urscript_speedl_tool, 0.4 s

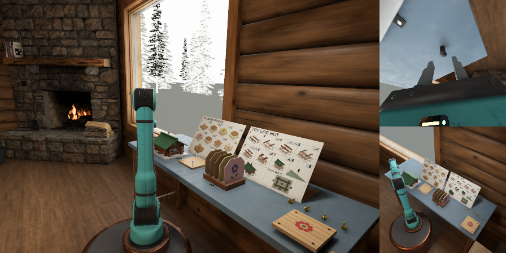R -319 443 1709, -5 94 33, -99 0 -16, 43. Base. Camera 540, 1 21 98, 100 -3 0

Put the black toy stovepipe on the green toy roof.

speedl(in_tool([-0.001, 0.001, 0.007, 0.00, 0.01, 0.01]), a=5)
rq_move(154)
set_base([0.000, 0.000, 0.000])
